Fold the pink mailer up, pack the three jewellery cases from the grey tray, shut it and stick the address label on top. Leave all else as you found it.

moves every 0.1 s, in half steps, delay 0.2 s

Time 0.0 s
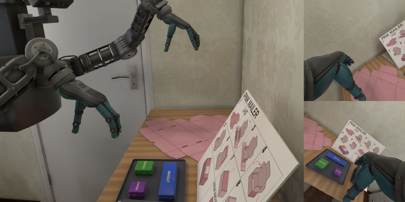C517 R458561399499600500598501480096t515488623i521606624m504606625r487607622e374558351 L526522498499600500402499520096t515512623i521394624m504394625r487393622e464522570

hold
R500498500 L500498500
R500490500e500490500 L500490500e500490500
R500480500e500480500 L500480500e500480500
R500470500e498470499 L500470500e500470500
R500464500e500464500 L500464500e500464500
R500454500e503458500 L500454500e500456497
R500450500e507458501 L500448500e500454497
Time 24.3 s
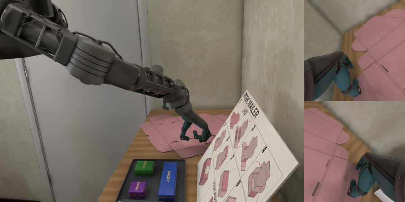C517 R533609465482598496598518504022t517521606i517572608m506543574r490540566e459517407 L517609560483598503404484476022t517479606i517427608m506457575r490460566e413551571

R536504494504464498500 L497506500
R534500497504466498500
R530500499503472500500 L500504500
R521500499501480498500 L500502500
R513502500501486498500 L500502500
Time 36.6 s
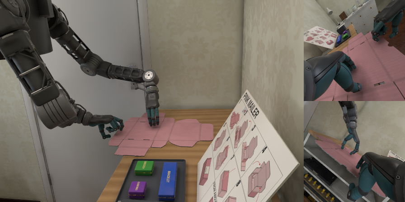C517 R448618516546589501589454501033t516514609i515581611m506543574r490540566e420555431 L490612535503600500501500600050t515486624i521421625m504421625r488420622e412543591

L502526501i500499500
L497534503i500499500
L497536503t496498500
hold
Lt493498500
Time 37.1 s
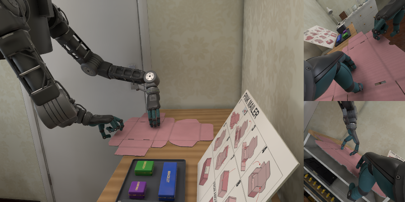C517 R448618516546589501589454501033t516514609i515581611m506543574r490540566e420555431 L491613534503600500501500600051t519487624i522421625m504421625r488420622e414543590

Lt492497500
Lt491497500i498499501
R511502493499500494500 L493536502t490497500
R533504488500500490500 L493538502t490496500i497499501
R546496486499500492500e524490493 L493536502t489496500
R546480486500500497500e531486484 L493534502t489496500
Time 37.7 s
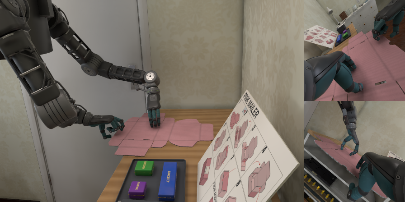C517 R450618516549587501587451501033t516514609i515581611m506543574r490540566e421554431 L491613534502600499501500600051t519487624i522421625m504421625r488420622e414543590

R536462491501500506500e532486477 Lt488495500i498498501
R528448492500500513500e530486470 L496534502
R530442491499500514500t499500500e530484470 Lt488495500
R540444489500500513500e531480471 L496532502
R551454488500500513500t499502499e532480474 Lt487496499i500498500
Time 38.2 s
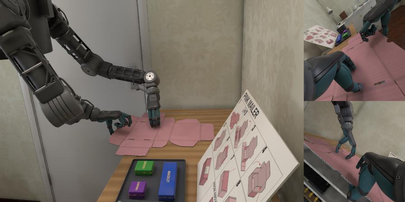C517 R459610513545590501590455502035t516512610i515581611m506543574r490540566e428551426 L491613534502600500501500600050t517486625i519421626m504421625r488420622e414543590

R560466487500500513500e532478474
R564482485500500513500t500503499e528480479 Li501499500
R567496485500500510500e525482482 Lt487497499
R558516486499500507500t500504499e519488490
R546536488499500504500t500504498e508494499 Lt486497499i502500501
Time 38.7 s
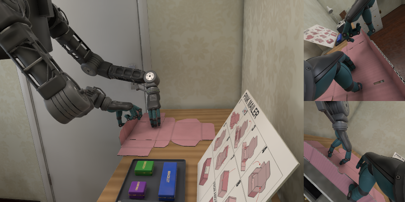C517 R472603511535594501594465502035t515512610i515581611m506543574r490540566e435546420 L491613534503600500500500600050t517485625i518420625m504421625r488420622e413543590

R526540490500500503500
R512526495
L490534502t491498498i503500500
Rt501499502 Lt504502500
R505510494 L489534504t510503501i503499501
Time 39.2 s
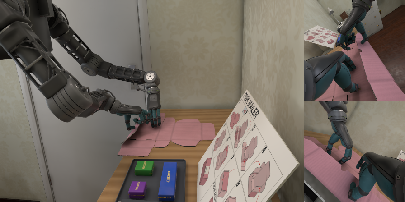C517 R478608510532595501595468502031t514516607i515581611m506543574r490540566e436546420 L492613534503600497501503600046t503483624i520421625m504421625r488420622e413543590

Rt501498503 L487534503t511503501
L486536504t509502501
Rt501498503 L485538503t508502500i501498501
Rt502499503 L483540504t508502500
Rt502499503 Lt508502500
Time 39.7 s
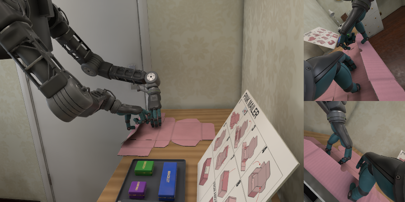C517 R478608510532595502595468502033t514514608i515581611m506543574r490540566e436546420 L493613534504600496501504600049t512485624i523421625m504421625r488420622e414543589

Lt508502501i499498502
R486500499t502498504 Lt508502501
R456476506 Li499497502
R424462510e486510504 Lt507502501i499497501
R406462508500500500500t501500501e482512503
R418454492499500507500t500501499e488506490 Li498496501
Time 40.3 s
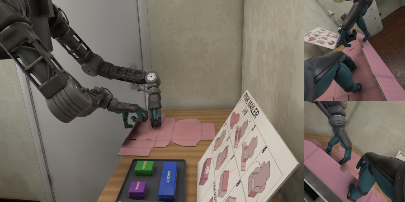C517 R469602511532595501595468502035t516512612i515581611m506543574r490540566e435547420 L493613534504600496502504600049t515485624i522421626m504421625r488420622e414543589

R446432471499500517500t499501498e500494469
R493428452498500522500t498502499i500498500 Lt507503501
R536450441498498522500t499509499i501491498m500500498r500500498 Lt507504501
R569480438498494522500t501504496i501495497m500500499r500500499 Li498496501
R588500440499494520500m500500501r500500501e528456435
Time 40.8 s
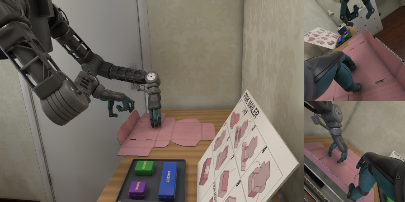C517 R463589504520598501598480503031t515515610i515578610m506544574r490540566e435544411 L492613534504600496502504600049t514485625i522421626m504421625r488420622e414543589

R594510443499494517500t501499497i501499499m500500501r500500501e527456445
R597514445499494514500t500502499i500499500e524458452 Lt508504500
R596520447499494514500t500505499i501494498m500500499r500500499e519462464 Li498495500
R598526456500494513500t500503500i500499500m501500500r501500500e521468478
R597530464500496513500t501505499i501495498m500500499r500500499
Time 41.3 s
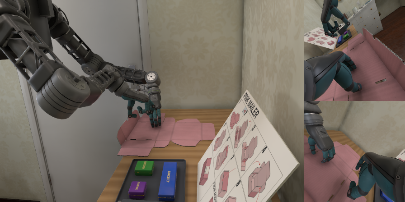C517 R487591490505600500600495508023t516520606i517573608m506544574r490540566e441534398 L492613534504600496502504600049t514485624i521421625m504421625r488420622e414543590

R599534468500498510500t501500500i499502501m500500501r500500501
R599534468500498510500t500499500 Li497495501
R598538469498498509500 Lt509505500
R599536471498498509500i500501500e531484531 Lt509505501
R598538472501496508500e535482539 Li498494502
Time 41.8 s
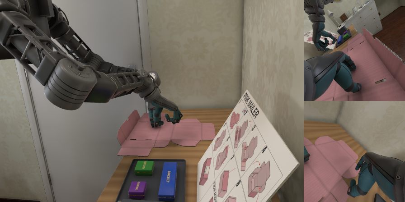C517 R513599481495600500599505511022t517521606i517573608m506543575r490540566e447529400 L492613534504600497503503600049t514485624i521421625m504421625r488420622e414543589

R587540473499498507500 Li498494502
R563548480501498506500 Lt510505501
R536550488 Lt510505500
R512544492499500502500 Li498493501
R498530496
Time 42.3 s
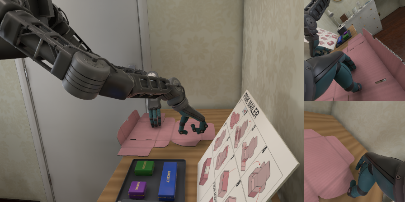C517 R533609476489599500599511513022t517521606i517573607m506544575r490540567e453528411 L492613534504600496503504600049t514485625i521421626m504421625r488420622e414543589

R494518501
hold
Lt511506500i498492500
hold
hold
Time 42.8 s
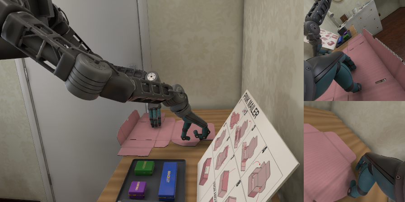C517 R533613476489599499599511512022t517521606i517573607m506544575r490540567e453529414 L492613534503600496503504600049t514485624i521421625m504421625r488420622e414543589

Li498492501
R495504496
R493504496
R491504495 Lt511507501
Lt512507501
Li498491501
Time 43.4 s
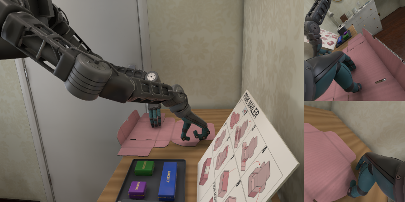C517 R533614476489599499599511512022t517521606i517573607m506544575r490540567e453529413 L492613534504600496503504600049t514485624i521421625m504421625r488420622e414543589

hold
hold
R499510502500498500500 Li497491501
R502520504 Lt512508500
R503524505500496500500
R502522504 Li497490501
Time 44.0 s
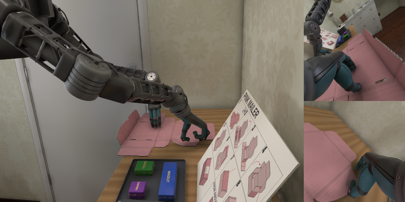C517 R533615476489599499599511513022t517521606i517573607m506544575r490540567e453529415 L492613534504600496503504600049t515485625i521421625m504421625r488420622e414543589

R486514504500498500500
R469504506 Li497490500
R466490503501502496500 Lt512508500i497490500
R472476503502506491500
R476468504502506488500i501494499
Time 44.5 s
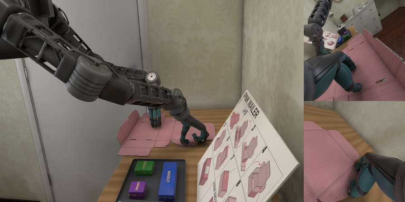C517 R531616478491600499599509514025t517521606i516578609m506544575r490540567e452531414 L493613534504600496503504600050t516485624i521420625m504421625r488420622e414543589

R478466505501506486500i501491498e491498470 Lt511508500
R475466505501506486500i502489498e490498471
R469466506501508486500i502488497e489500473 Lt510509500
R465470508501508486500i502487496 L481540505i499493500
R462474508501506486500i502486496 Lt509508500
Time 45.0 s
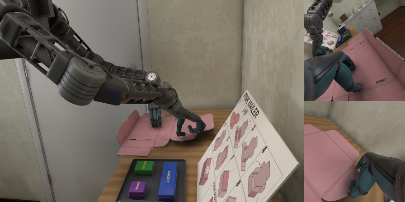C517 R529606478504600500600496507026t516520606i515579609m506544575r490540567e449530406 L493613534504600497503503600051t516486624i520419625m504421625r488420622e414543589

R460476511501506486500i502486496 Li499494501
R469470503501508486500i500502501 Lt504504501i500496501
R465474505500508487500i499506502 Lt501495500i501503500m500502500
R469480503499506489500t500499500i499508502 Lt500488499i501507500m500503500
R497500497498500499500 Lt500487499i501509500m500503500
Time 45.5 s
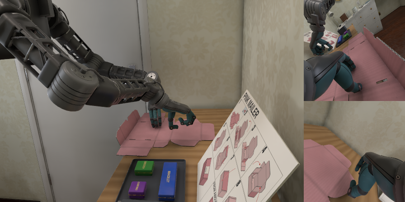C517 R521599480517599501599483501020t516521606i517569607m506543575r490540567e445533402 L493613534504600497502503600051t516485624i520417625m504421625r488420622e414543589

R527520489499494514500t500497500i499506500 Lt500489499i501509500m500503500r500505500
R544534487498490524500t499496501 Lt500492499i501507500m500502500
R539542488499488530500t499495502i499505501 Lt500495500i501506500m499500500
R530550489497488532500t499497501 Lt500496500i501505500m500499500
R526552488497488532500t500497502i500502502e531484541 Lt500498500i501504501
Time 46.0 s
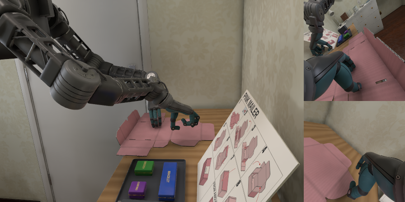C517 R527604479505600500600495506029t516517607i516578608m506543575r490540567e448531405 L493613534504600497501503600049t515484624i520417625m504423625r488424622e414543590

R520550491499490530500e527486546
R516542493498492524500i500501501e521490546 Lt500499500i501503501
R507532495499494517500 Lm500498501
R501522496498496512500 Lt500500501
R501510496499498507500
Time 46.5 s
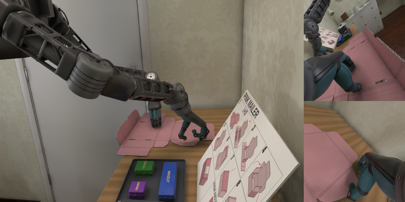C517 R532615477481598498597519514033t516514609i516580610m506543575r490540567e454528416 L493613534504600497501503600050t515485624i520417625m504423625r488425622e413543590

R500506497
Lr500495500
hold
Ri499500501
hold
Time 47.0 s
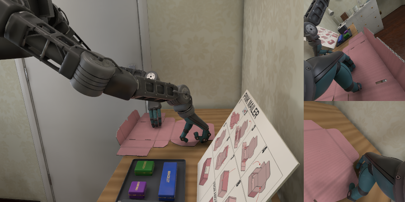C517 R533615477479598497597521514033t516514609i516580610m506543575r490540567e455528418 L493613534504600497501503600049t515485624i520417625m504423625r488421622e413543590

R497504497501500498500t501504497i501495498
R503504497502500488500t501505497
R508504496502502481500
R504502498503502484500t500504499i500496499
R500502497t500505499i501495498m500500499r500500499
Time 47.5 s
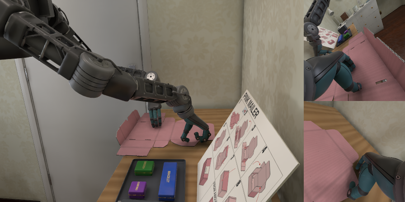C517 R534616476488599499598512514026t517518606i516575608m506543575r490540567e454529417 L493613534504600497501503600049t515485624i520417625m504423625r488420622e413543590

Rt500502500i500498500
Rt500505499i501495498m500500498r500500498
Rt500499501i500501501m500500501r500500501
R494508498t500503500i501495499m500500499r500500499
R494512498t500498500i499503501m500500501r500500501
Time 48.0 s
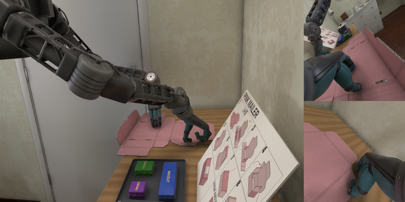C517 R535616477489599499598510514018t517523606i517570606m506544573r490540565e454529416 L493613534504600497501503600049t515485624i520417625m504423625r488420622e413543590

R494516498t500498500
R494514498
R494514498
R494502498
Ri499502502
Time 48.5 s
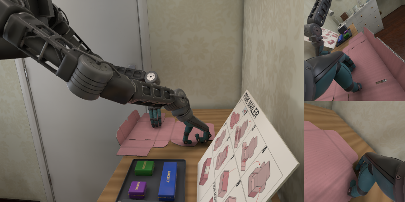C517 R535618477490599500599510514021t516521606i517571606m506543574r490540566e453530417 L493613534504600497501503600049t515485624i520417625m504423625r488420622e413543590

Ri499502502
hold
Ri500502501
hold
R494504498
R490502500
R484502500i499502501
R482502500497500500500
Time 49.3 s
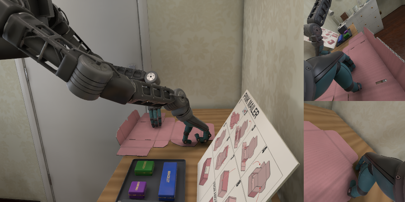C517 R534617477490599499598510514022t517521606i517572607m506544574r490540566e453530417 L493613534504600497501503600049t515485624i520417625m504423625r488420622e413543590

R482504500
R483504502
R483504502
R483504502
R480504502i500499500
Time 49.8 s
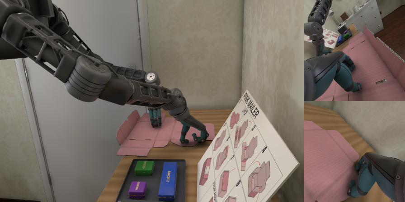C517 R532617477490599498599510514023t517521606i516574608m506544574r490540566e452531415 L493613534504600497501503600049t515485624i520417625m504423625r488420622e413543590

R494502498i500497499
R498506499i501495499
Ri501494499
Ri501495499
hold
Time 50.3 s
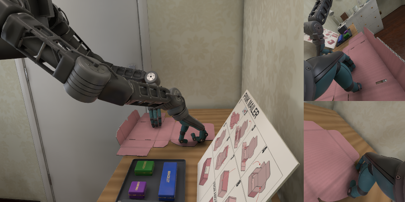C517 R531617477490599498599510514024t517520606i516575608m506544574r490540566e452531415 L493613534504600497501503600050t515485624i520417625m504423625r488420622e413543590

Ri501495499
hold
R487496503501500498500i501495499
R483486504502502494500i501494498
R479474506502504491500i501494498
R478468508502506488500i501493498
R477464509501506486500i501492497
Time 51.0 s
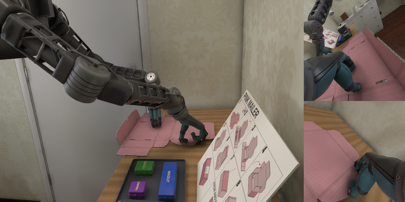C517 R531615477493600499599507512023t517521606i516575609m506544574r490540566e451531412 L493613534504600497501503600050t515485624i520417625m504423625r488420622e413543590

R474466510503506484500
R471468510503506487500i502491497
R467470512503506487500i502490496
R463470514501506486500
R460474514501504486500i502489496e488504483
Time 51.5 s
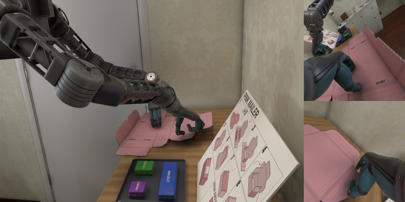C517 R528605478505600500600495505024t517521606i516576609m506544574r490540566e448532405 L493613534504600497501503600050t515485624i520418625m504423625r488420622e413543590

R456476516500504487500
R453478516500504487500i502488495
R449482518500506487500i502487495
R450486516502504488500t500498500i502490496
R480500509501500498500
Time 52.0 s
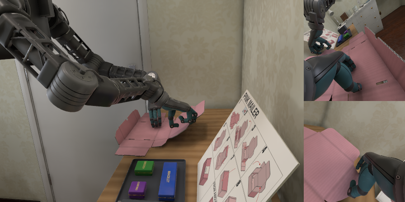C517 R521596480520598499598480498022t517521606i517572606m506544574r490540566e444533401 L493613534504600497501503600050t515486625i521418625m504423625r488420622e414543590

R517518498500492513500i501497499
R540538492498488524500t499497500i500500501
R540550492497486532500t500499500
R533558491498486534500t499496501i499504502e534480534
R528562492498484537500t500499500
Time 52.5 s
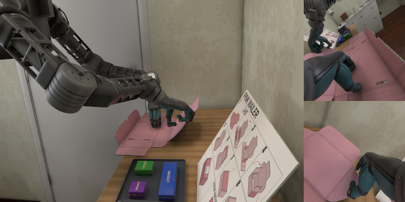C517 R524599479512599500599488502024t516518606i517571606m506544574r490540566e447532404 L492613534504600497501503600050t514485625i521418625m504423625r488420622e413543590

R524560493498486534500t499497502i499505503
R519552495499490530500t500499501
R515538494499492520500t499497502i499505503
R509526492500494513500
R502516494499498507500
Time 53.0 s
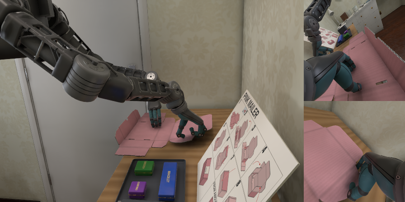C517 R530613477484599498598516512031t516515608i516578609m506544574r490540566e454529415 L492613534504600497501503600050t514485624i521418625m504423625r488420622e414543590

R498510499499500504500
Rt500500501
R497504497i500501500
hold
hold
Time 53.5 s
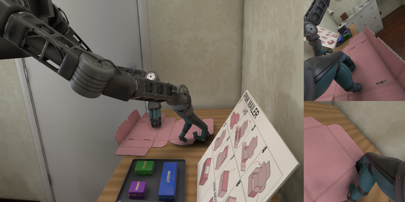C517 R532615477479598497597521514033t515513609i515579610m506544574r490540566e454529418 L492613534504600497501503600050t514485624i521418625m504423625r488420622e414543590

R478504498500502500500
R463502501500504500500
R457492501
R465482502
R479484501
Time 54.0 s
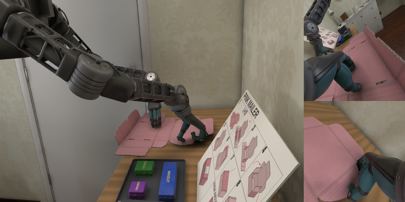C517 R528615477480598498597521512034t515513610i515580610m506544574r490540566e452530414 L492613534504600497501503600050t514485624i521418625m504423625r488420622e414543590

hold
hold
hold
L492498509504488501500
L488492521504478501500
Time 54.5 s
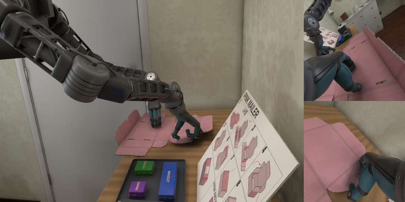C517 R525613477480598498597521512034t515513610i515581610m506544574r490540566e452530412 L492613534504600497501503600050t514485624i521418625m504423625r488420622e414543590

L493488531503468500500t502501500m500499500
L499488533500464500500t501501500i500501500
L505484532500462500500
L503486531500462500500
L506488531498462499500
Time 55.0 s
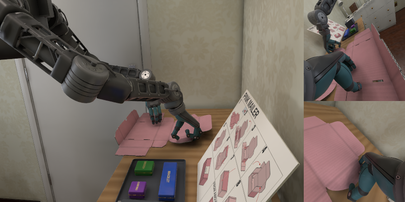C517 R524613477479598498597521512034t515513610i515581610m506544574r490540566e452530412 L491610541503600500475501597050t515485625i521420625m504421625r488420622e405543596

L504488529498462499500
L503488531498464499500
L503488531500464500500t500501500m500499500
L505492532500462500500
L505494532500462500500t500502500i500499500m500498500r500499500
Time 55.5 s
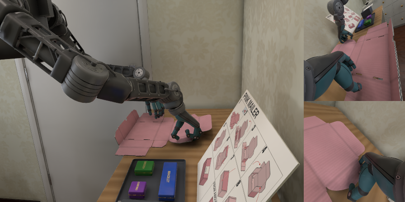C517 R524613477479598498597521512034t515513610i515581610m506544574r490540566e452530412 L492607549504600500445502583050t515485625i521420625m504421625r488420622e397543601

L502500533500462500500
L503502534500462500500t500503500i500498500m500498500r500498500
L505504532499462502500
L505504532497464500500t500503500i500498500m500498500r500497500
L503506534500464500500i500498500
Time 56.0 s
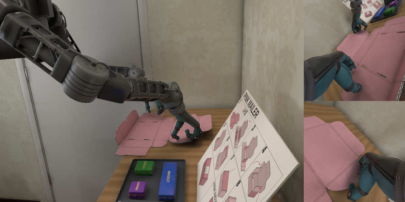C517 R524613477479598498597521512034t515513610i515581610m506544574r490540566e452530412 L493606557503600501420502560055t515488625i521418625m504418625r488418622e390544601

L502506535500462500500t500502500i500497500m500497500r500497500
L503506534499462502500
L503508534499462502500t500502500i500498500m500498500r500498500
L505512532500468503500
L502516525502472501500m500499500
